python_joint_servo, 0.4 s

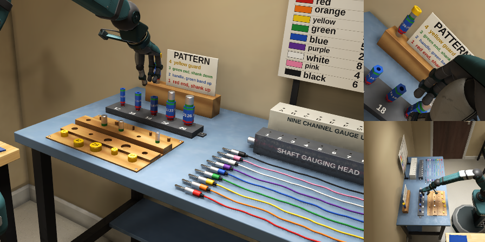R joints 0 27 90 23 0, 704 20 154, 6 0 -100, 100 1 6, 21, tips 15 29 124, 24 65 125, 6 65 125. Torso joints 567. Base. Camera -227 -685 505, 79 49 -38, 55 -84 5
arm.servo_j([-0.008, 0.466, 1.573, 0.398, -0.004])
arm.gripper.move(0.021)
arm.move_thumb(0.015, 0.029, 0.124)
arm.move_index(0.024, 0.065, 0.125)
arm.move_middle(0.006, 0.065, 0.125)
torso.move(0.567)
base.move(0.000, 0.000, 0.000)

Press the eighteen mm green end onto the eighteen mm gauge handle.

arm.servo_j([-0.103, 0.335, 1.864, 0.250, -0.005])
